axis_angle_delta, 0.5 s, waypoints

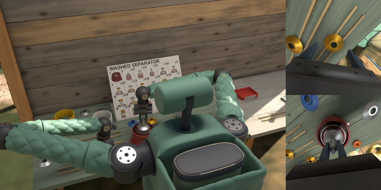R 608 -1 152, 1 1 -100, -30 -95 -1, 23. L 509 263 64, 0 1 -100, -92 -39 -1, 96. Base. Camera -657 407 1199, 80 -26 -54, -32 -95 -2

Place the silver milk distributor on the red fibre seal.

right position: -0.1 0.0 -2.1; rotation: 0.87 0.40 0.27 0.1; gripper: 1.3
left position: 0.0 0.0 0.0; rotation: 1.00 -0.05 -0.02 0.1
base: 0.0 0.0 0.0
